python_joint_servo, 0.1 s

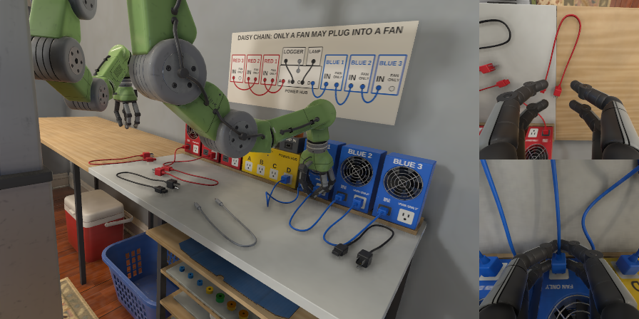R joints 10 6 34 63 151 105 46, 605 -277 45, 29 1 -96, -2 100 1, 0, tips 18 -5 146, 18 4 147, -18 16 146, -18 -18 146. L joints 44 -22 70 72 114 159 -21, 369 454 156, 9 0 -100, 0 100 0, 34, tips 18 25 147, 18 -25 147, -18 -25 147, -18 25 147. Torso joints 751. Base. Camera -188 -612 344, 74 62 -26, 65 -75 9
right.servo_j([0.181, 0.106, 0.597, 1.101, 2.627, 1.835, 0.795])
right.gripper.move(0.000)
right.move_thumb(0.018, -0.005, 0.146)
right.move_index(0.018, 0.004, 0.147)
right.move_middle(-0.018, 0.016, 0.146)
right.move_ring(-0.018, -0.018, 0.146)
left.servo_j([0.762, -0.379, 1.228, 1.255, 1.990, 2.773, -0.375])
left.gripper.move(0.034)
left.move_thumb(0.018, 0.025, 0.147)
left.move_index(0.018, -0.025, 0.147)
left.move_middle(-0.018, -0.025, 0.147)
left.move_ring(-0.018, 0.025, 0.147)
torso.move(0.751)
base.move(0.000, 0.000, 0.000)

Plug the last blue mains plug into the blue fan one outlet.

right.servo_j([0.176, 0.153, 0.575, 1.063, 2.635, 1.813, 0.809])
right.move_thumb(0.018, 0.022, 0.127)
right.move_index(0.018, -0.036, 0.116)
right.move_middle(-0.018, -0.024, 0.121)
right.move_ring(-0.018, 0.022, 0.122)
left.servo_j([0.759, -0.373, 1.224, 1.252, 1.990, 2.772, -0.371])
left.move_middle(-0.018, -0.026, 0.147)
left.move_ring(-0.018, 0.026, 0.147)
